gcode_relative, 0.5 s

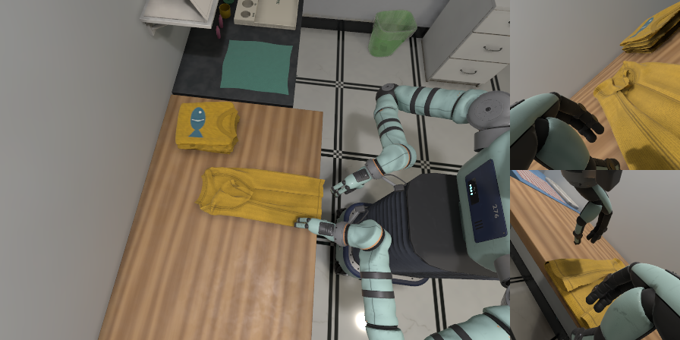R 425 -38 56, 21 21 -95, 89 37 28, 30, tips 13 18 104, 18 61 105, 4 61 105. L 540 85 75, 30 -14 -94, -95 0 -31, 30, tips 13 -18 104, 18 -61 105, 4 -60 105. Base. Camera 674 240 901, 5 -35 -93, -99 -13 0

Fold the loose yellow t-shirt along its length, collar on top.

T1 G91 G1 X5.7 Y-19.4 Z-7.1 A8.2 B-10.5 C-6.6 S30.1
T2 G91 G1 X-49.3 Y-10.5 Z-5.6 A-4.8 B-12.2 C-2.5 S30.8
